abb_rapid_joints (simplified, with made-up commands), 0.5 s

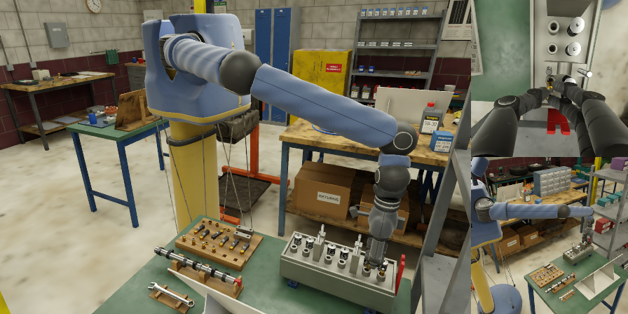R joints 90 26 -117 53 -68 15 19, 989 -343 142, 0 -1 -100, -20 98 -1, 0, tips 0 -12 177, 15 13 179, -15 7 176. Torso joints 888. Camera 1124 -1098 763, -59 70 -41, 77 64 -2
MoveAbsJ [90.3,25.7,-116.9,53.3,-68.3,15.1,19.2], v10, fine, tool0;
g_MoveTo 0.0;
Set_thumb [0.0,-11.9,176.9];
Set_index [15.2,13.5,178.8];
Set_middle [-15.2,7.3,176.4];
Set_torso [887.6];

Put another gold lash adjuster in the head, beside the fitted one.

MoveAbsJ [89.4,27.2,-115.7,53.9,-66.9,16.2,18.6], v30, fine, tool0;
Set_thumb [0.0,-7.3,175.2];
Set_index [15.2,5.1,175.8];
Set_middle [-15.2,7.8,176.0];
